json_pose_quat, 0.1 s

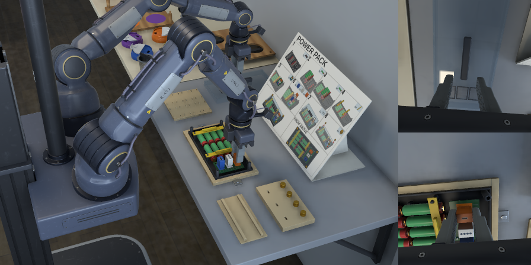R 486 -110 43, 0 0 -100, -1 -100 0, 23. L 656 272 83, -1 0 -100, -1 -100 0, 36. Base. Camera -121 -1261 1169, 30 72 -63, 93 -37 2
{"right": {"position": [0.486, -0.110, 0.043], "rotation": [0.001, 1.000, -0.006, -0.002], "gripper": 0.023}, "left": {"position": [0.656, 0.272, 0.083], "rotation": [0.000, -1.000, 0.004, 0.003], "gripper": 0.036}, "base": [0.000, 0.000, 0.000]}

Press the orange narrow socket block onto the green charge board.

{"right": {"position": [0.486, -0.110, 0.044], "gripper": 0.000}}
